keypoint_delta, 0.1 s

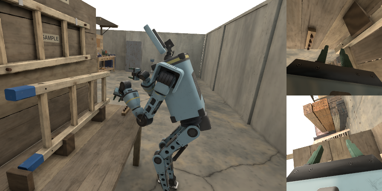R -117 222 1590, -69 2 72, -1 100 -4, 75. L -207 431 1355, -41 75 52, -91 -37 -19, 38. Base. Camera 620, 2 27 96, 100 -6 0

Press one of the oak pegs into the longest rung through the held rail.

R500500501 L505526551535537482540514486 B500500500
